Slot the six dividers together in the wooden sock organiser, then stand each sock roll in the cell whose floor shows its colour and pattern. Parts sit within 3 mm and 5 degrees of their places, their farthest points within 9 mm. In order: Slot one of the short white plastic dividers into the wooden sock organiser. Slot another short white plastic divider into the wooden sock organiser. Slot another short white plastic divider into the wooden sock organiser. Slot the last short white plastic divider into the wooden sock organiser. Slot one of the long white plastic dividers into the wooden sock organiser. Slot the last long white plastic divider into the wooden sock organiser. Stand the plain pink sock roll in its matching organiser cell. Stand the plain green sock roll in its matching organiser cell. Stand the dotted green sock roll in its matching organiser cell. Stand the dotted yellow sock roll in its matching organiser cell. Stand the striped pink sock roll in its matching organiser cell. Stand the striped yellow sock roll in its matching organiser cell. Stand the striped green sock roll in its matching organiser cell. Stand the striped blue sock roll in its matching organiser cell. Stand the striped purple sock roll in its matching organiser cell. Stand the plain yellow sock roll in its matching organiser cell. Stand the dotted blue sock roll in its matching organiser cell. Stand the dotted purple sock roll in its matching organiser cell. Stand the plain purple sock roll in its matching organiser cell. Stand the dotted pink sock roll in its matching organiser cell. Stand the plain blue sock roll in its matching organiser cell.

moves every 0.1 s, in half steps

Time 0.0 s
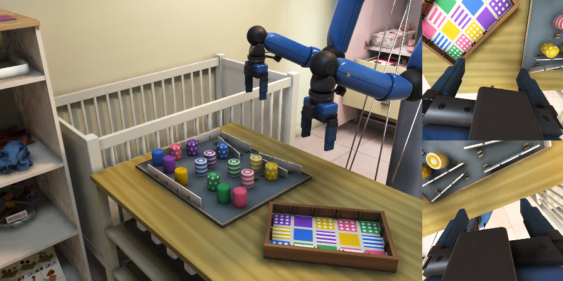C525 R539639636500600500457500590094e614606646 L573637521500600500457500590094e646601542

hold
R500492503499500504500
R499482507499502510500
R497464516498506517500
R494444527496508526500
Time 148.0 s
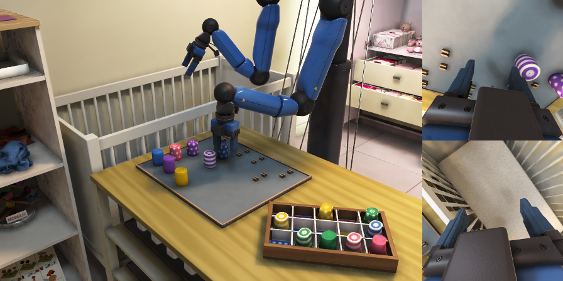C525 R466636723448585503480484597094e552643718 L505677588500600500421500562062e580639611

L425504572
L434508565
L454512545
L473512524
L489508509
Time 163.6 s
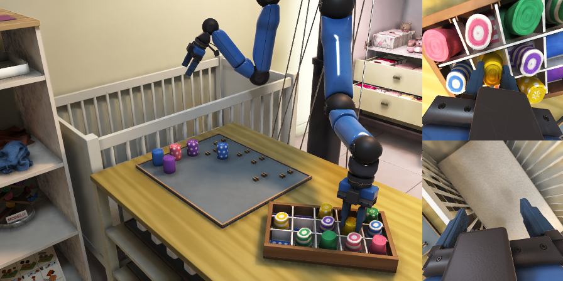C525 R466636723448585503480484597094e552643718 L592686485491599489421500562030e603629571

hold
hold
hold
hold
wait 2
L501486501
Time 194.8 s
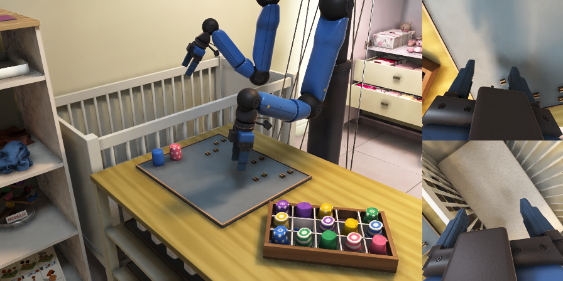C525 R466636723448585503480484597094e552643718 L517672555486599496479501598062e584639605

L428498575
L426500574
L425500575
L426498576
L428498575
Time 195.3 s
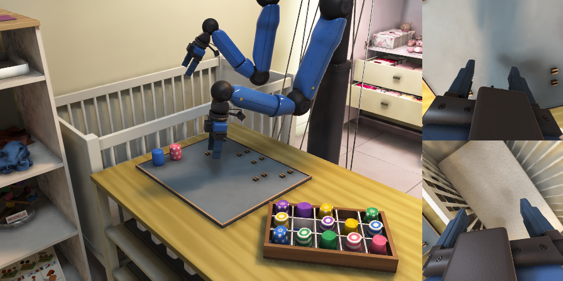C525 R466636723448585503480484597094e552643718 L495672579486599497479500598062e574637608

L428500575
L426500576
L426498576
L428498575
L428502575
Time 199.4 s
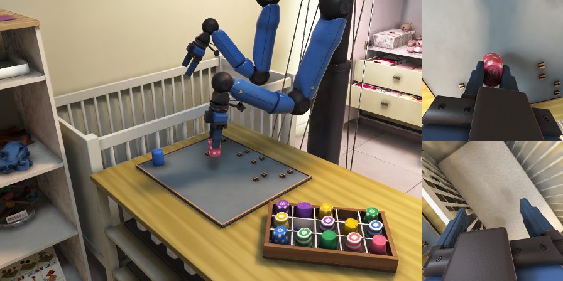C525 R465636723448585503480484597094e552643718 L499667582485599497477500597031e576638610

L581502430
L581500433499498499500
L581500433499498499500
L581500433499498499500
L581500430499498499500
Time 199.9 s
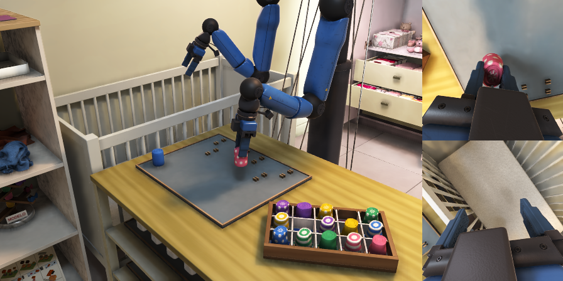C525 R466636723448585503480484597094e552643718 L522667563485599496476500597031e589641609

L580500432
L581500433500498500500
L580500432497496500500
L581500430
L581500430497498500500
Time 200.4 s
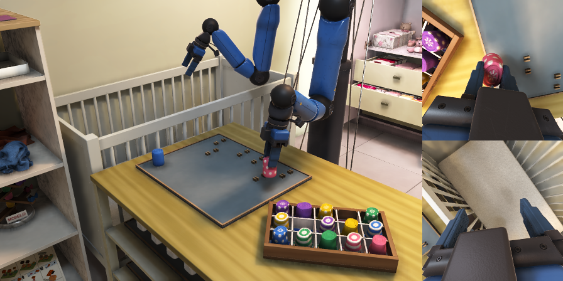C525 R466636723448585503480484597094e552643718 L544667544484599495474500596031e595642606

L580500432497498500500
L580500432
L581500430499498499500
L581498430
L580498432499498499500
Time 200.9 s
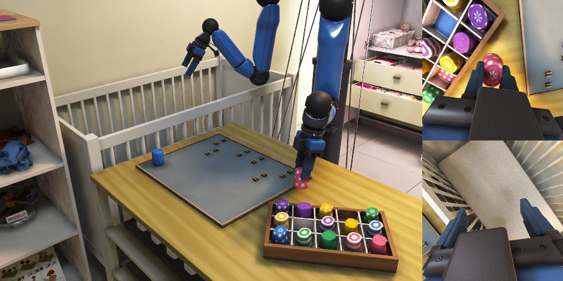C525 R466636723448585503480484597094e552643718 L567667525484599494472501596031e599641599

L580500432500498497500
L581500433
L581500433501496499500
L578502433
L573504436501498499500
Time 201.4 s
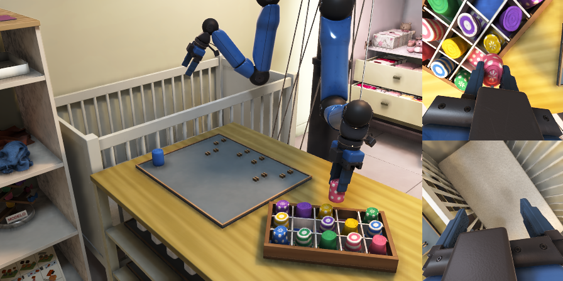C525 R466636723448585503480484597094e552643718 L587667508485599495470500596031e603636586

L554520454
L531536474
L512538489
L501530499
L499516501
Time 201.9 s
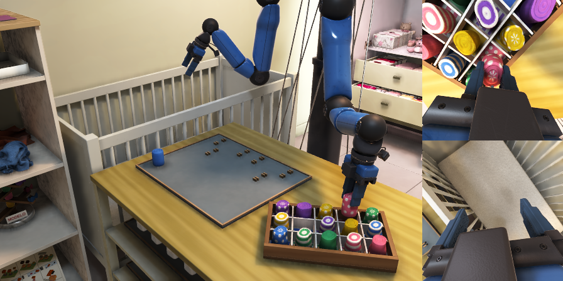C525 R466636723448585503480484597094e552643718 L596676501485599496470499595031e605635581

hold
L500500500
hold
hold
L500512500
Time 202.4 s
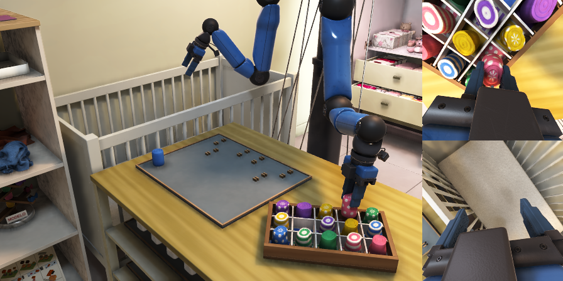C525 R466636723448585503480484597094e552643718 L595676501486599496470500595031e605635582

L500526500
L500536500
L500540500
L500532500
L500518500500500500513
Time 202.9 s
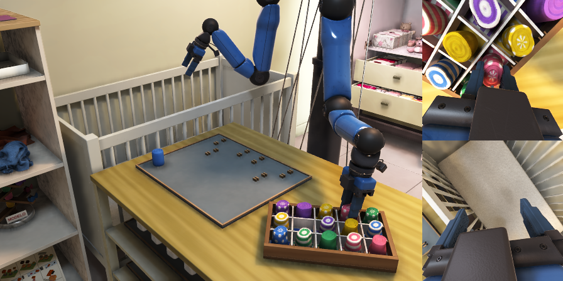C525 R466636723448585503480484597094e552643718 L595686501486599496470500595031e605635583

L500508500
L500504500
hold
hold
hold
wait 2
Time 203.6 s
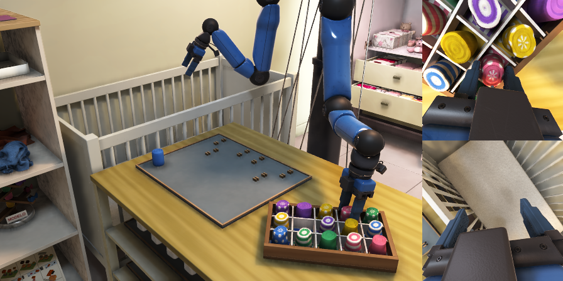C525 R466636723448585503480484597094e552643718 L595687501486599496470500595044e605635583

L500486500
L500470500
L499454501
L492448506
L467458522500502500500
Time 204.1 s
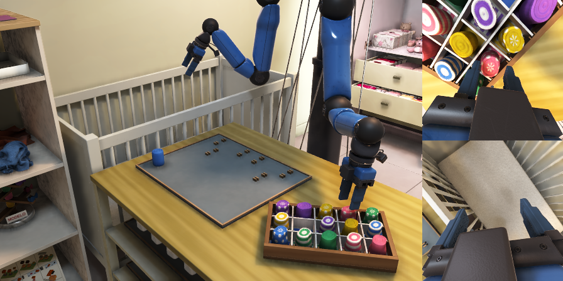C525 R466636723448585503480484597094e552643718 L594676502486599495470500595044e605635582

L441474539499502501518
L425488551499502501500
L416496559500504503500
L413500562500504503500
L414502560500504503500
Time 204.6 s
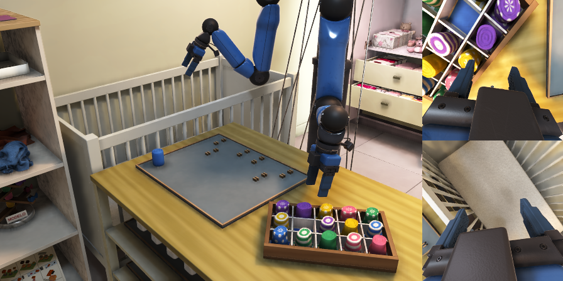C525 R465636723448585503480484597094e552643718 L572674517484599495473501596062e600639593

L413500559500504503500
L413500559500502503500
L413500559499502504500
L413500559500504506500
L413500559502504504500
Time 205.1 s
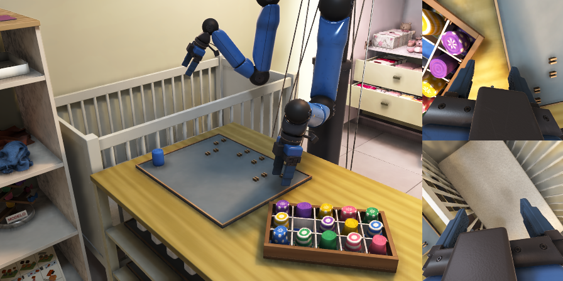C525 R466636723448585503480484597094e552643718 L547674534481598495476500597062e596641602

L414500560500504503500
L414500560500504503500
L413500559500504503500
L413498559499504504500
L413498559500504506500
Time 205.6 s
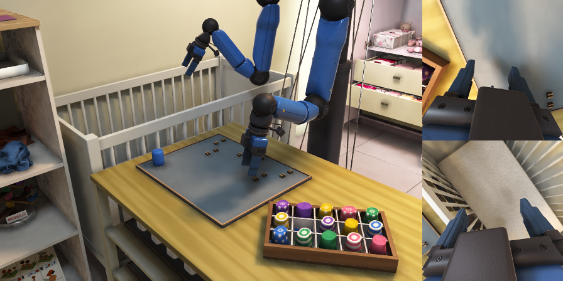C525 R466636723448585503480484597094e552643718 L525674549479598495479501598062e591641606

L413500559502504504500
L413500559500504503500
L413498559500504503500
L413498559500504503500
L413498559499504504500
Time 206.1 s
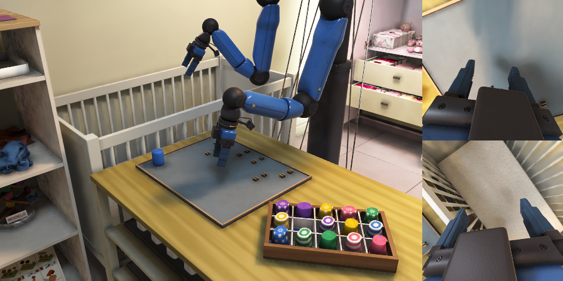C525 R466636723448585503480484597094e552643718 L498674567477597495483501599062e581639606

L413498559
L414498560502504504500
L414500560502504504500
L413500559500504503500
L413498559499504504500
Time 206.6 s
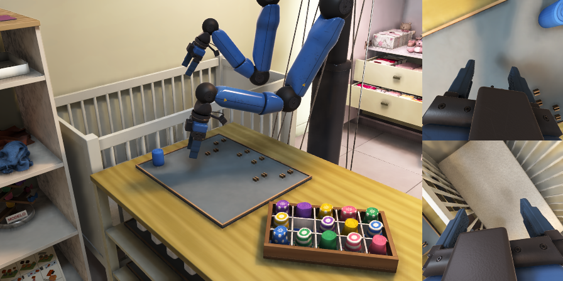C525 R466636723448585503480484597094e552643718 L474674584474596496486500599062e566633608

L413498559
L413498559500504503500
L414498560500504503500
L416502559500504503500
L420508554
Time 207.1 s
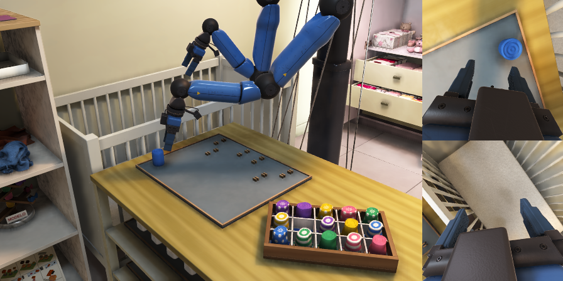C525 R466636723448585503480484597094e552643718 L450675601472596497489500599062e548622612

L429514547500502503500
L454518531
L478520515
L493512505
hold
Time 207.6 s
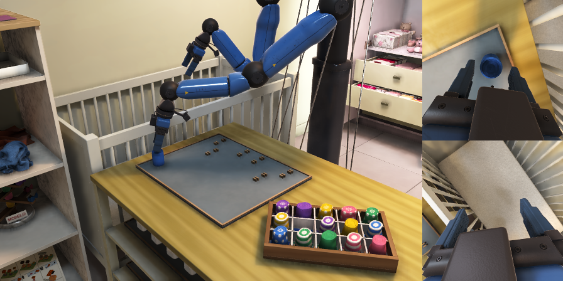C525 R465636723448585503480484597094e552643718 L441679607471596497490500599062e537611615

hold
hold
L499520499
L499538499
L499538499
